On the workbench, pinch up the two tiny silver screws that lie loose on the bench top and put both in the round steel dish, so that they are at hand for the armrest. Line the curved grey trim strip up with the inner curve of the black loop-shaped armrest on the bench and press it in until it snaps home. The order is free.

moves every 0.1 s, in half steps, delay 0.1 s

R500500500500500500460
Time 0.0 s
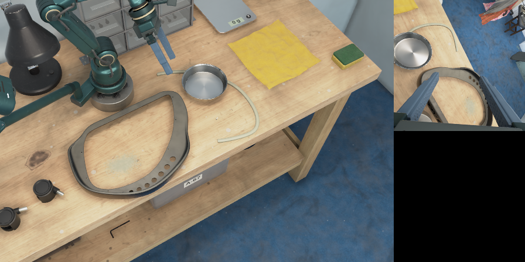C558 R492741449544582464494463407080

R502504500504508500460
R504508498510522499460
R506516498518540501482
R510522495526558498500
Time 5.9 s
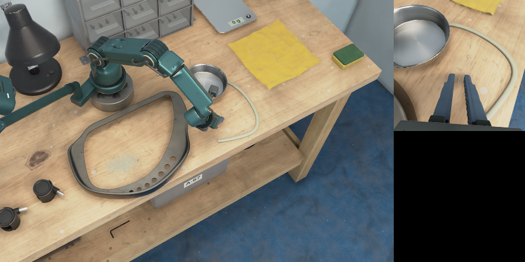C558 R529802448534578552584500445018

R498500502500500500497
hold
R500500500500500500497
hold
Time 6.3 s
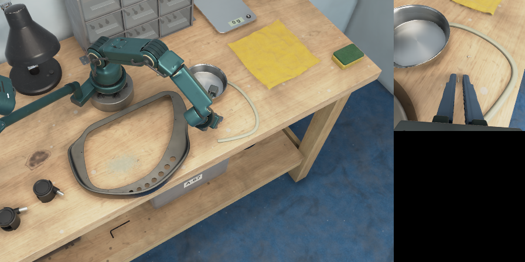C558 R529802448534578552584500445009

R500500500500500500497
hold
R500500500
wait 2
R500480500
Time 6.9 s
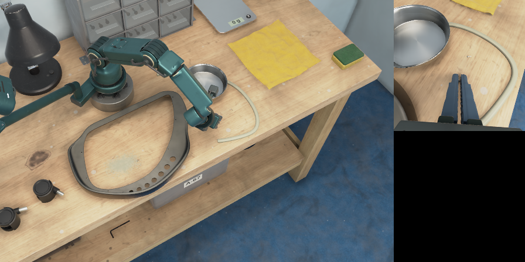C558 R529802448534578552584500445004

R500460502
R498440506500502500500
R497432516502506500500
R494436534504512500500
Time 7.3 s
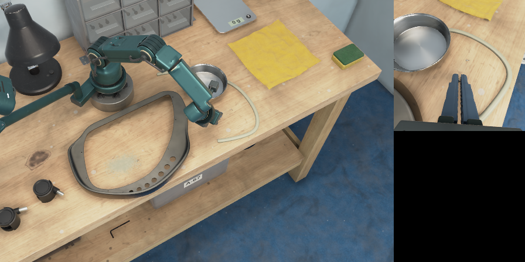C558 R529795448534578552583500445004

R489448555506518500500
R485466579506524500500
R482484595504526500500
R478504604500526502500
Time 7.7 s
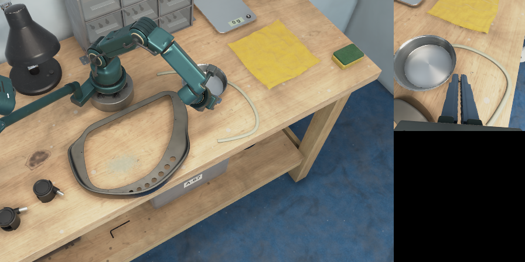C558 R528788458540577550577501437004

R476518604496524504500
R474534594492522506500
R475542580491516509500
R480546559491512509500
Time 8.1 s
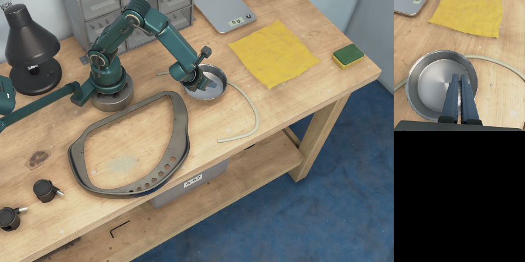C558 R524791474545579542568501427004

R485542541
R492534525496504504500
R495524512
hold
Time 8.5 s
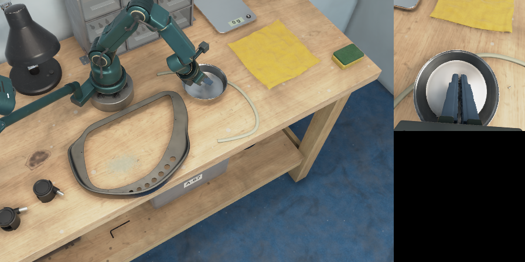C558 R522797480544582537565500424004

hold
hold
hold
R500500500500500500515
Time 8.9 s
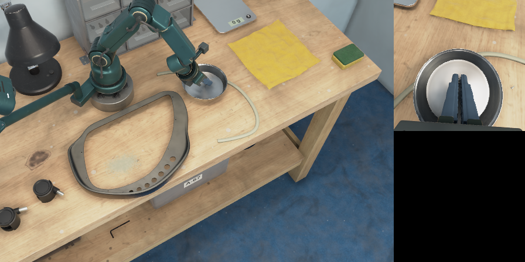C558 R522798481544582537565500424004

hold
hold
hold
hold
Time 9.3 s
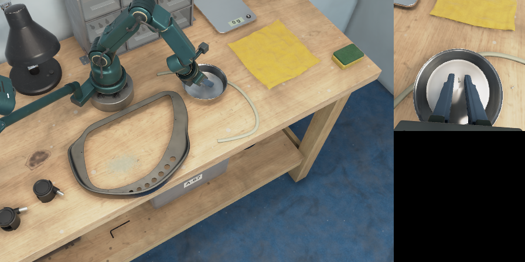C558 R522798481544582537565500424019

hold
R502482500
R502466498500500500503
R509450489498504498500
R518444475498512498500
R535450456498520498500
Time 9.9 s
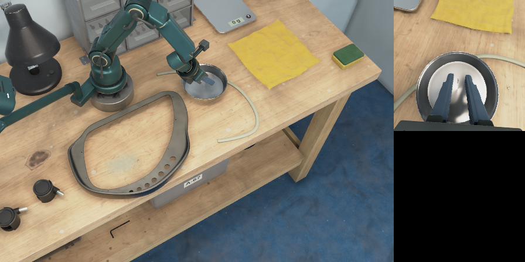C558 R522794480544582537564500424022

R550458437498530498500
R563474420496536498500
R569488412496542498500
R565510416496542500500
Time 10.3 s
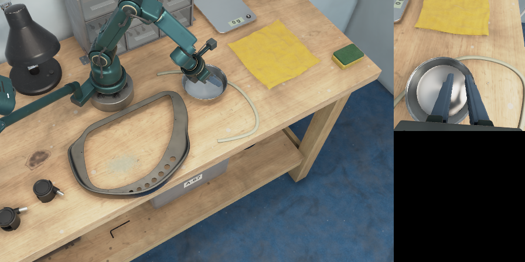C558 R529787472549582530554498416022

R555532424498540504500
R541550443499532510500
R526558460501526514500
R515544477
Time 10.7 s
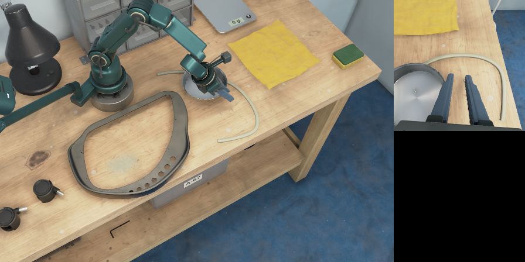C558 R539792458552584517533499406022

hold
hold
hold
R500502500
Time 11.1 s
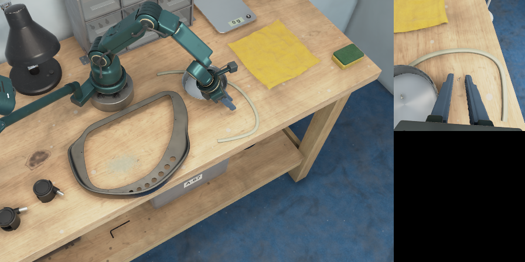C558 R540796456549586515528500404022

hold
R500502500500500500497
R502508502
R504516502
R506524504
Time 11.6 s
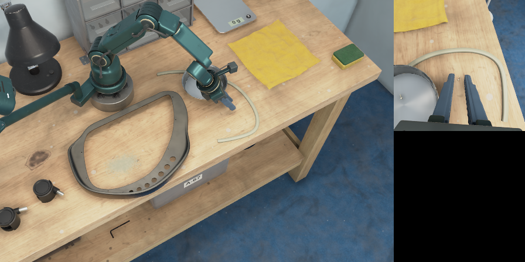C558 R540796456549586514528500404019

R504526504
R504524504
R502518502
R502512500
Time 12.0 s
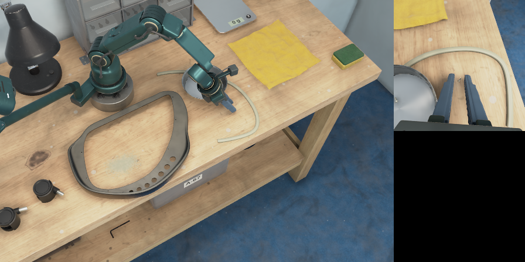C558 R541800457549586514528500404019

R500508500
hold
R500502500
hold
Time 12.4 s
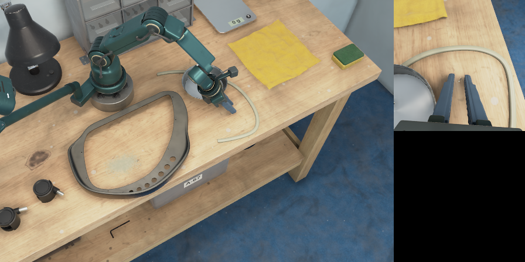C558 R541802457550586514528500404019

R500500500500500500497
hold
R500500500500500500497
hold
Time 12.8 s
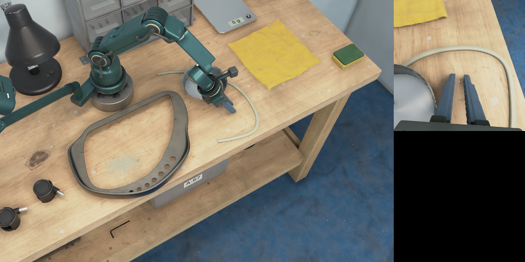C558 R541802457550586514528500404013

R500500500500500500497
hold
R500500500500500500497
hold
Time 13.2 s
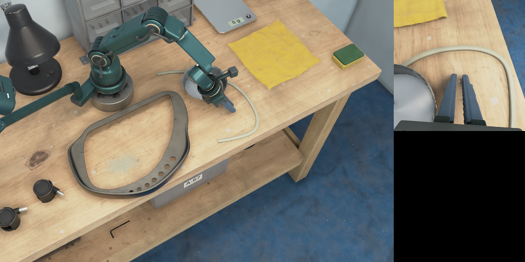C558 R541802457550586514528500404005

R500500500500500500497
hold
hold
R500500500500500500507
hold
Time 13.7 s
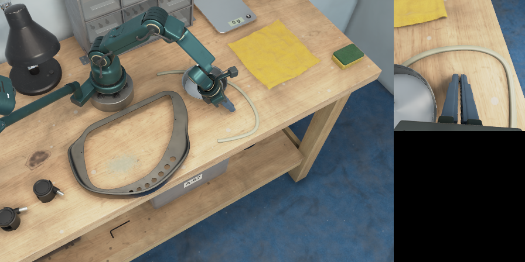C558 R541802457550586514528500404004

hold
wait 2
R500480500500500500507
R500460500
R496440504
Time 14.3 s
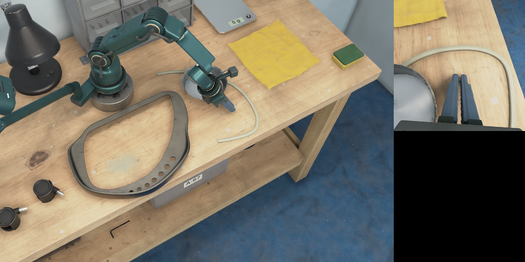C558 R541801457550586514528500404004

R491430511502496500500
R475436522504492496500
R462448534504486494500
R447468549505482492500
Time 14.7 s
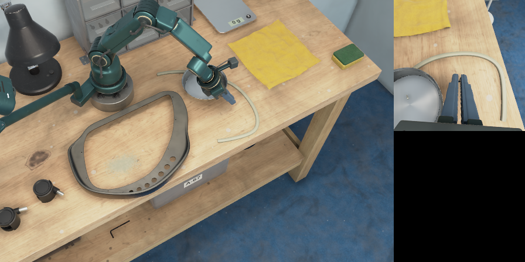C558 R540791458550585516530501404004

R436486560505478490500
R430504565503476492500
R430518563501478492500
R434532558502480496500
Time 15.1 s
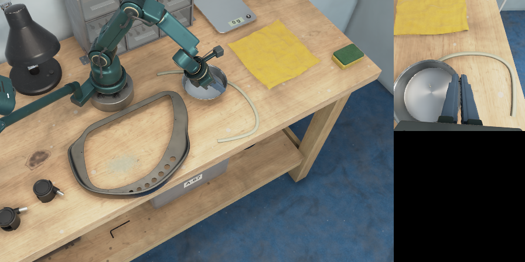C558 R530788467552582523539501408004

R441542550500484500500
R454544537498486502500
R468542526498490502500
R481534515
